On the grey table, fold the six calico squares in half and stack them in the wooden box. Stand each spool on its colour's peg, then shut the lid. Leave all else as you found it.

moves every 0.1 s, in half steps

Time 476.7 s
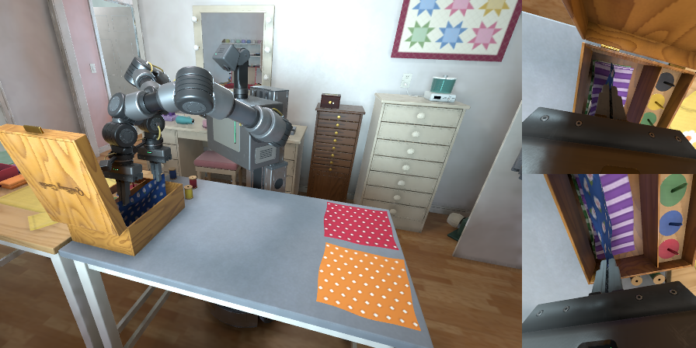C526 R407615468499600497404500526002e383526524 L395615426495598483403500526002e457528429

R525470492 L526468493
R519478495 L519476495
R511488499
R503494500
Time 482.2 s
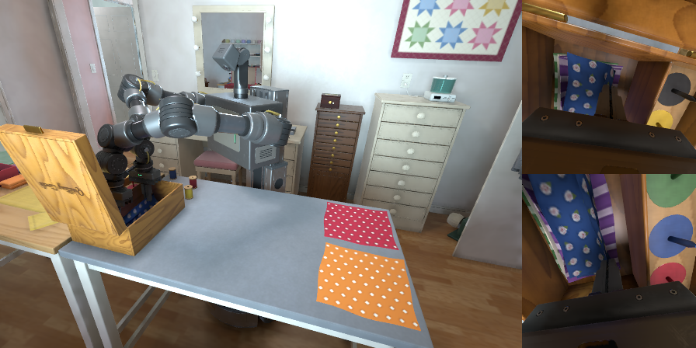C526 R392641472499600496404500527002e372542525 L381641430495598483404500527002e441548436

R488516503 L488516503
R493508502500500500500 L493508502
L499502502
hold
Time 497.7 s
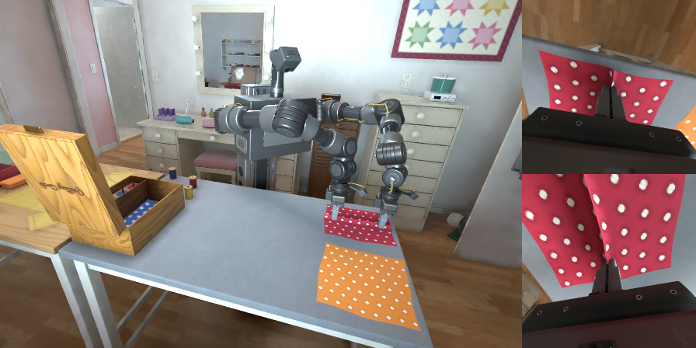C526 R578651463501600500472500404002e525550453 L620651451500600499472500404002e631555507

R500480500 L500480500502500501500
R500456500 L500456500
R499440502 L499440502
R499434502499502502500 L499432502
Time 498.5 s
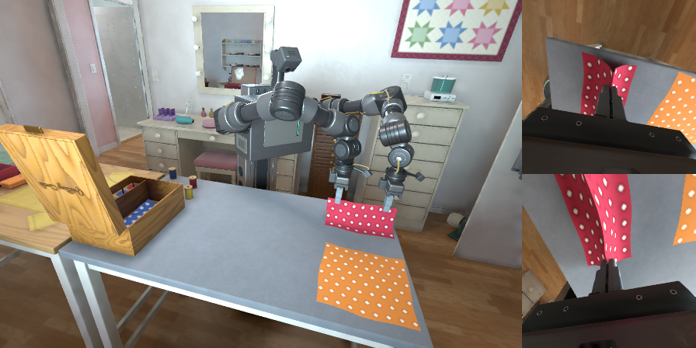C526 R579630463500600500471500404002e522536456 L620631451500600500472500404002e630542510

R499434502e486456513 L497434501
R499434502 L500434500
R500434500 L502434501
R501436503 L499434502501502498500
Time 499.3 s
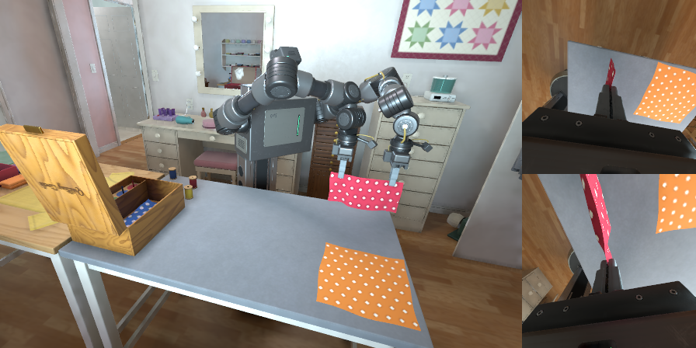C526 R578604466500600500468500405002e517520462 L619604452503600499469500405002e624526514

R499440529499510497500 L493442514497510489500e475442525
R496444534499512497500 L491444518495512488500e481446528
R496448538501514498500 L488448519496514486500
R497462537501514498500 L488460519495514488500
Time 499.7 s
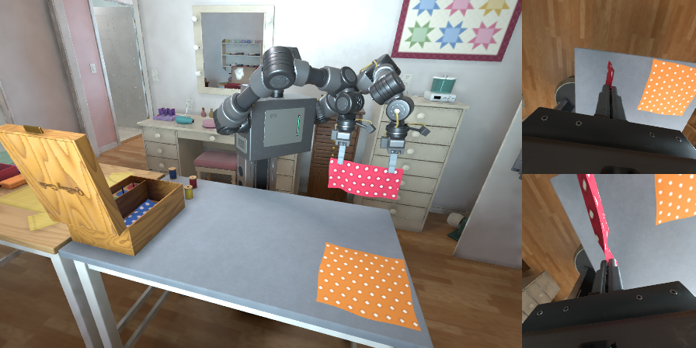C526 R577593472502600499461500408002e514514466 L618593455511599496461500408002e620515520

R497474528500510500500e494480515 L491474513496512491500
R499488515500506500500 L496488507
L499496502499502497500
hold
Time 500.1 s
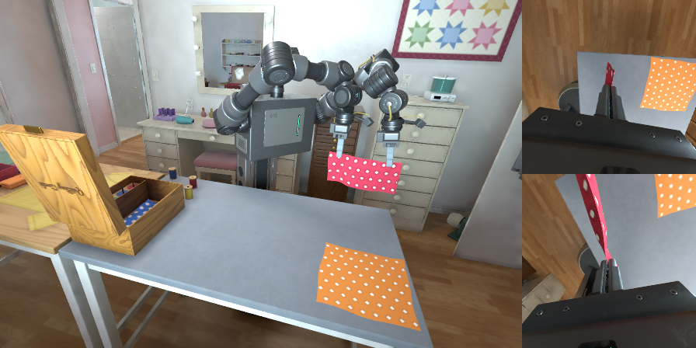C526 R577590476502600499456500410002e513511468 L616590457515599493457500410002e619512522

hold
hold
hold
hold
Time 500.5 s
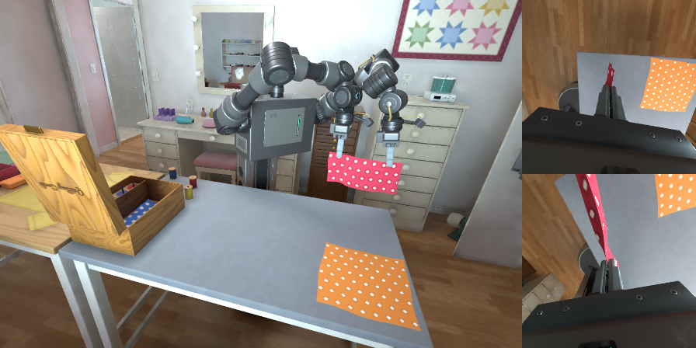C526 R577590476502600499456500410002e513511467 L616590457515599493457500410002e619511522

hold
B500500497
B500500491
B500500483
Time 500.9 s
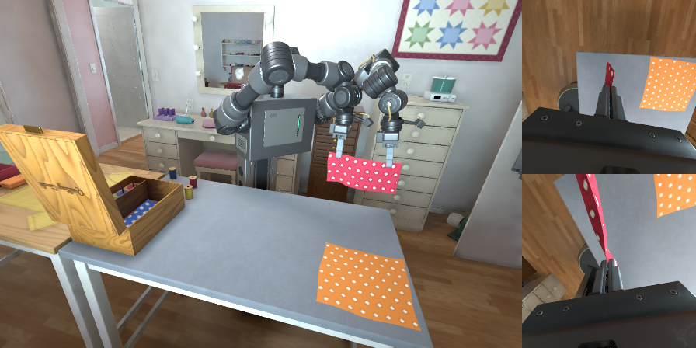C526 R576590475502600499455500411002e512511468 L615590456515599493456500410002e619512521

B500500475
L496500498 B500500467
B500500460
L496500498 B500500454
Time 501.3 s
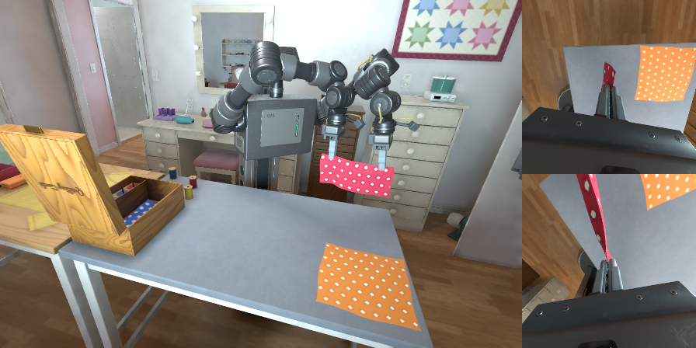C526 R567590470502600499447500415002e503511468 L604590447514599491447500415002e614512512

R497500501 B500500448
B500500443
B500500438
R498498499 L498498499500502500500 B500500433
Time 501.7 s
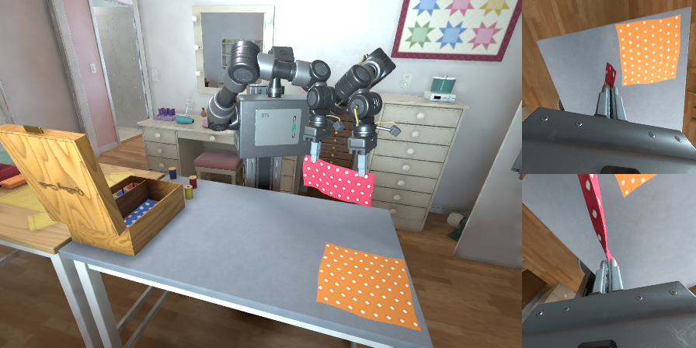C526 R549590462502600498433500426002e485511472 L581590433513599489434500425002e602512495

B500500428
B500500426
R498500502 L498500502 B500500422
B500500419
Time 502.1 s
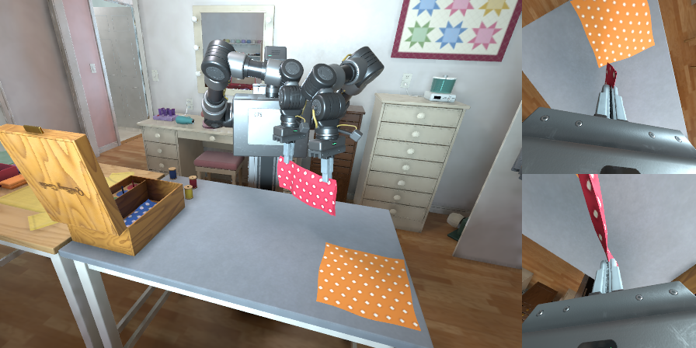C526 R523590457501600498418500443002e463511481 L548590422510599487418500443002e582512478

B500500419
B500500417
B500500418
B500500418
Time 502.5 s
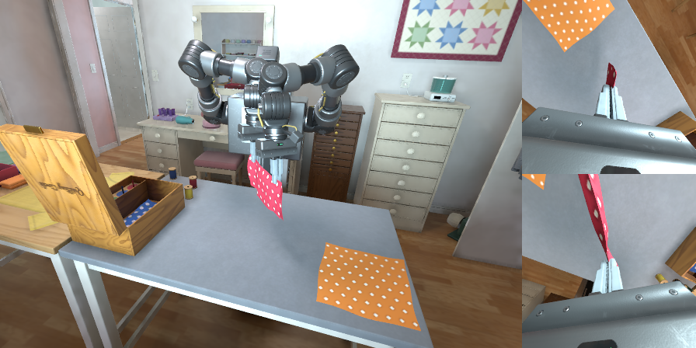C526 R494590459501600498406500465002e443511497 L510590418506599485406501465002e557512464

B500500417
B500500421
B500500423
B500500426
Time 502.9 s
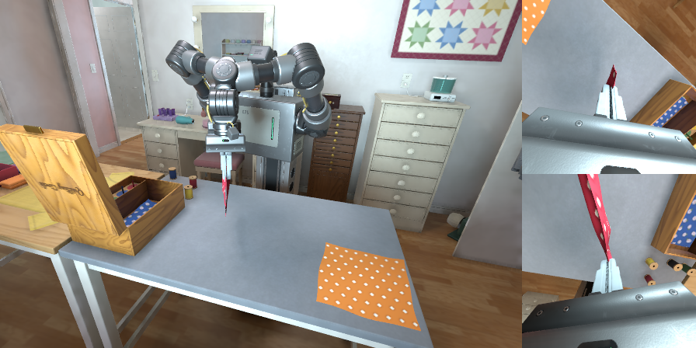C526 R468590467501600497401500489002e427511517 L473590424502599484401501489002e530512457

B500500430
B500500434
B500500438
B500500444
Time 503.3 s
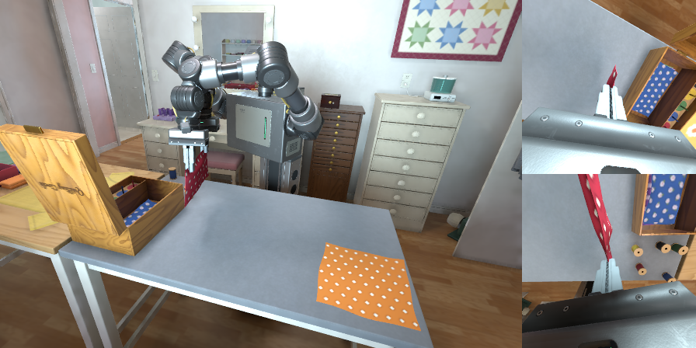C526 R448590479500600497400500509002e418511536 L444590436499599483400501509002e506512456

B500500450
B500500457
R501500499 L503500497 B500500463
B500500471
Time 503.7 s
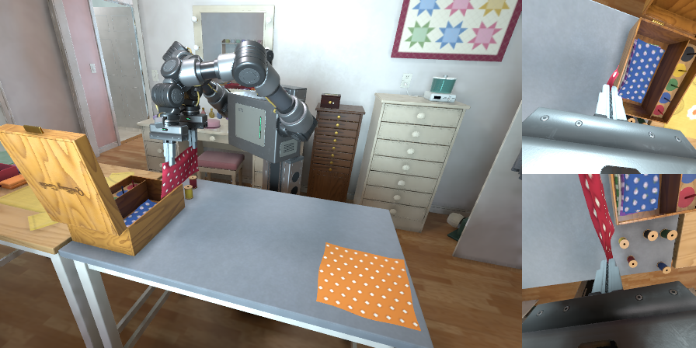C526 R436590489500600497403500523002e414511549 L426590447497599484403501523002e491512458

B500500477
R503500500 L503500500 B500500485
R504498498 L504498498 B500500493
B505500498
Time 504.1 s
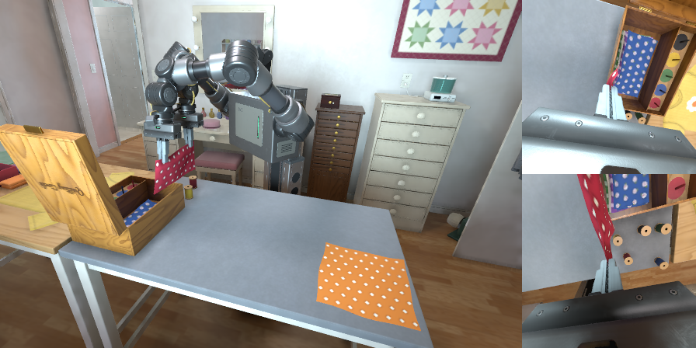C526 R432590493499600497404500528002e413511554 L421590451496599484404501528002e486512459

B517500500
R497502498 B533500501
L489508494 B545500501
B551500500
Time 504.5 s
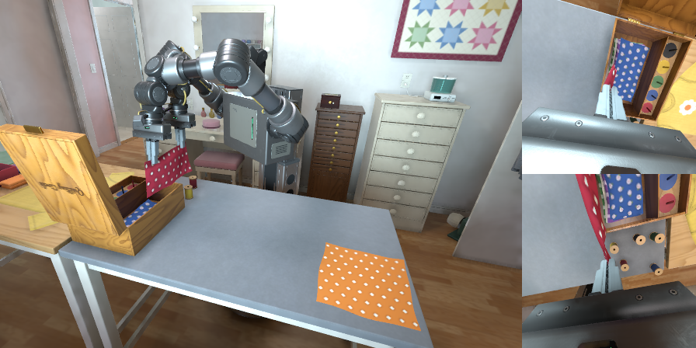C526 R423589485499600497404500528002e403511546 L411589443495599484404500528002e476511451

B551500500
B543500500
B530500500
B514500500
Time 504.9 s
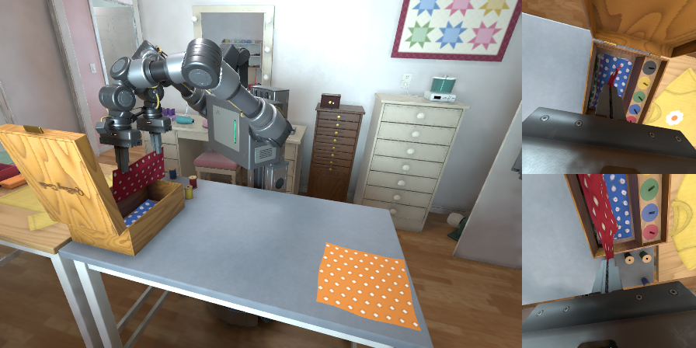C526 R407590473500600498404500528002e389511535 L395590431496599484404501528002e461512440

hold
hold
hold
hold
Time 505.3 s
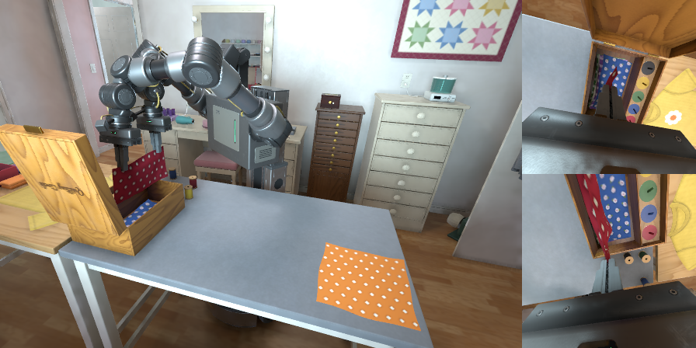C526 R408589473499600497404500528002e388511534 L396589432495599484404500528002e461511439

hold
hold
hold
hold
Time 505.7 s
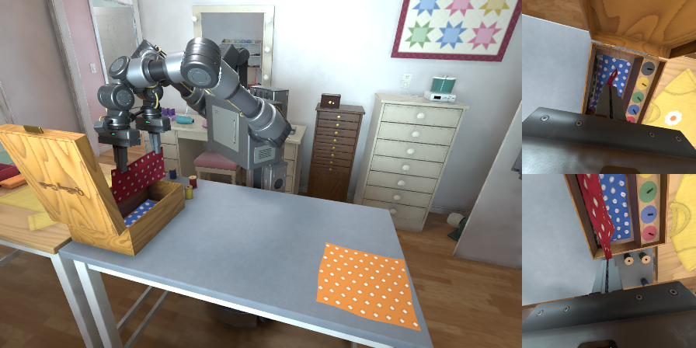C526 R407590473499600498404500528002e388511534 L395590431496599484404500528002e460512439

hold
hold
hold
hold
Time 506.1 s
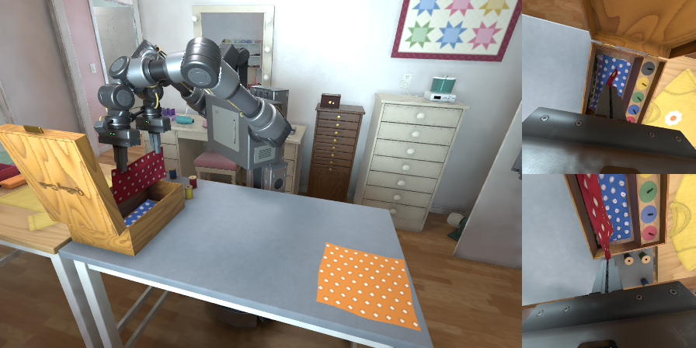C526 R407590473499600498404500528002e388511534 L395590431496599484404500528002e461512439

hold
hold
hold
hold
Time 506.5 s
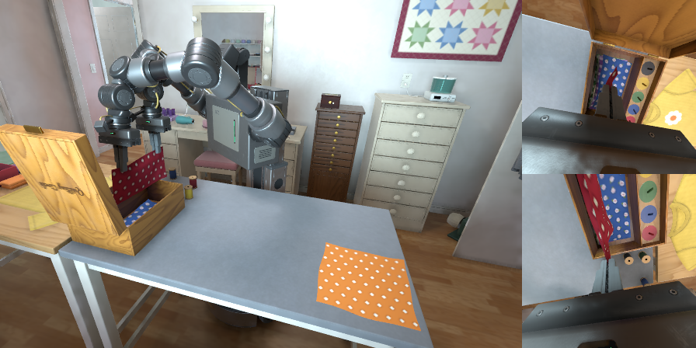C526 R407590473499600497404500528002e388511534 L395590431496599484404500528002e461512439

hold
hold
hold
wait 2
R502504497 L502504497
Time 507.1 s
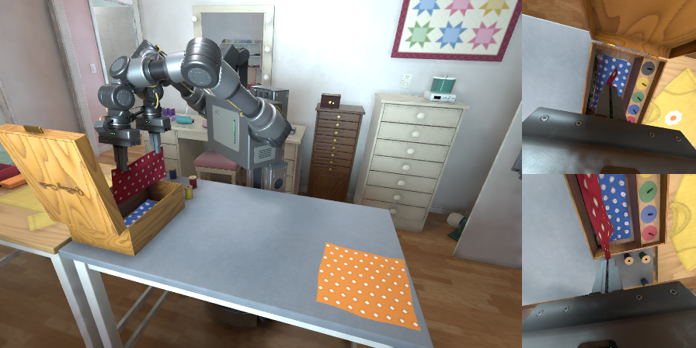C526 R407590473499600497404500528002e388511534 L395590431496599484404500528002e461512439

R505508491 L505508491
R507514485 L508514483
R509518482 L510518480
R510524480499498502500 L512522481499498502500
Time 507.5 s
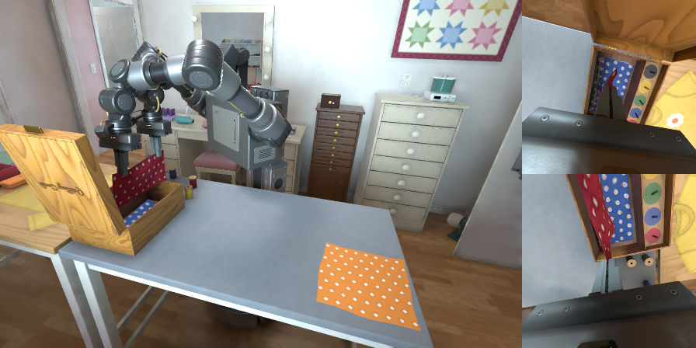C526 R409593470499600498404500527002e389513532 L397593428496599484404500528002e462513437

R511524483 L512524481
R511524486 L511524486
R511524489498500499500 L513526490
R512528491 L513526493
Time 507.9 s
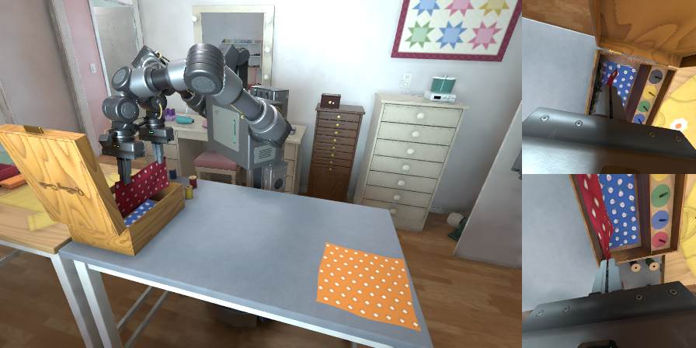C526 R411598467499600497404500527002e390516528 L400598425495598483404500527002e463515433

R512528494 L512528494
R512528497 L511528496
R512528497 L512530497
R511528499 L511528499
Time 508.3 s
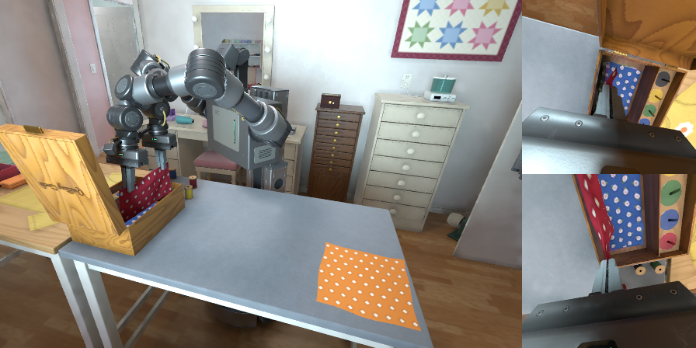C526 R413604466499600496404500527002e390520525 L402604424495598483404500527002e464518429

R511530499 L511528499
R512528497 L512528497
R512528497 L512528497
R514528495 L512528497
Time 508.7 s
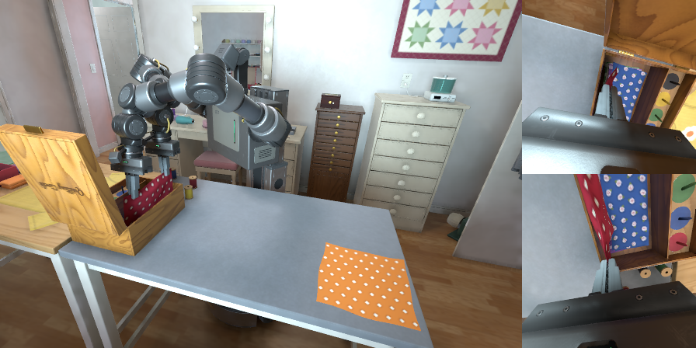C526 R416610466499600497404500527002e389524523 L404609424495598483404500527002e465521426

R514528495e507512488 L512528497
R512528497 L512528497
R508528499 L510528497
R502528501 L503528500
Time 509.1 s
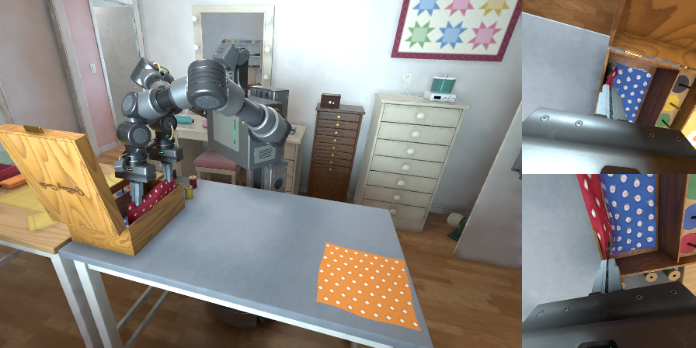C526 R418615465499600497404500527002e390527520 L406615423495598483404500527002e466524423

R495528504 L493528502e487512500
R484522505 L484522505
R477518507 L477516507
R474514508 L475516509
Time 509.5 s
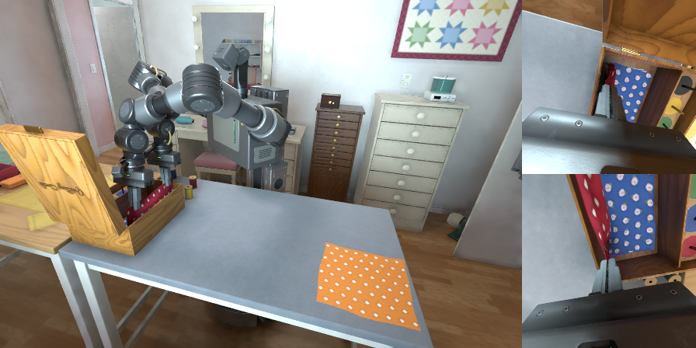C526 R415620466499600496404500527002e388530520 L403620424495598483404500527002e463526424

R474514508 L474516508
R474516508 L474516508
R474516508 L474516508
R475516509 L475518509
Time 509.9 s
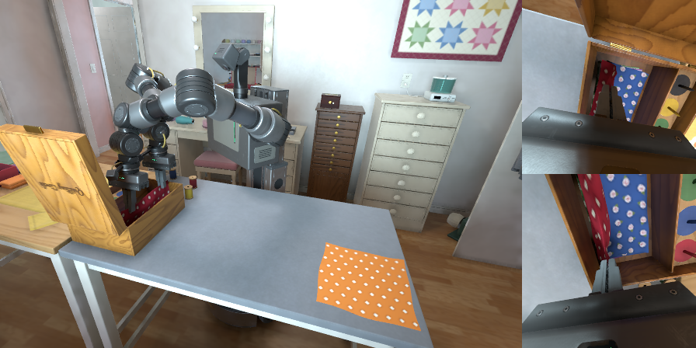C526 R409623467499600497404500527002e384532522 L398623426495598483404500527002e458530426

R475518509 L474516508
R477520507 L475516506
R477520507 L477520507
R477518507 L478520506
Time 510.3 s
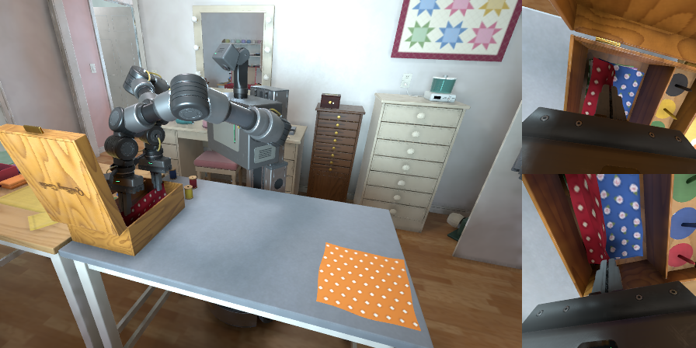C526 R405627469499600497404500527002e380534523 L393627427495599483404500527002e453533429

R478520506 L478520506
R478522506 L480522507
R480522507 L480522507
R480522507 L480522507
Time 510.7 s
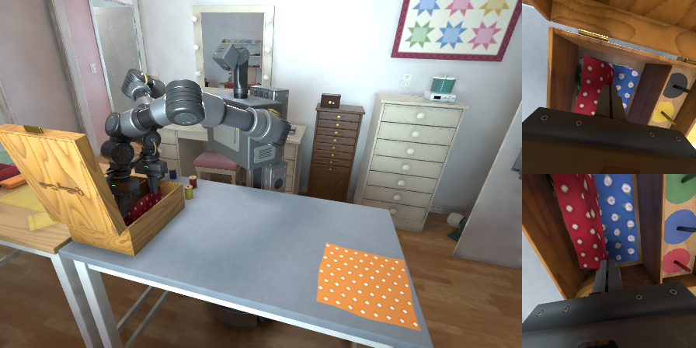C526 R400631470499600496404500527002e377537524 L389631428495598483404500527002e449537431

R480522507 L480522507
R480522507e492508504 L478522506
R480522507 L481524505
R481522505 L480524507
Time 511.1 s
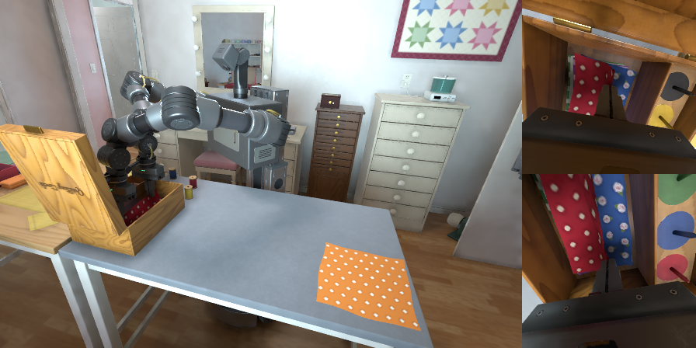C526 R396636471499600497404500527002e375539525 L385636429495598483404500527002e444541434

R481524505 L481522505e481532508
R481524505 L481524505
R481524505 L481524505
R484520505 L484520505
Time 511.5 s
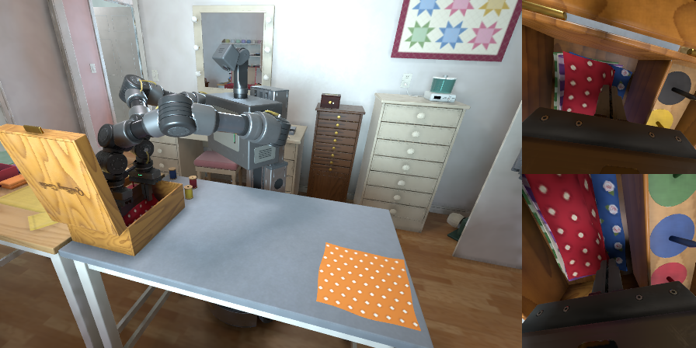C526 R392641472499600497404500527002e372543526 L381640430495598483404500527002e441547436

R489512504 L489512504
R495506504 L496506502
L500502500
hold
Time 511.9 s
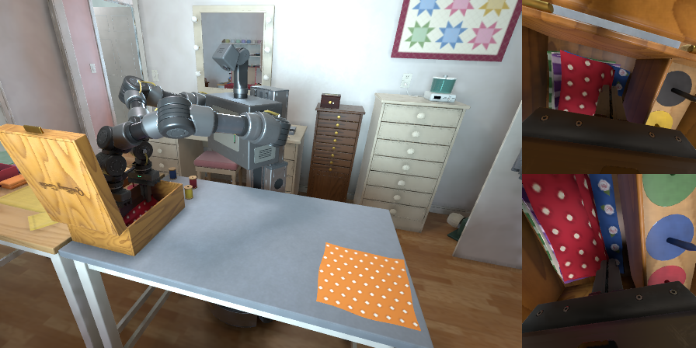C526 R391642473499600496404500527002e371544526 L380642431495598483404500527002e440549437

L500500500
R500500500
R500500500500500500513 L500500500500500500513
hold
hold
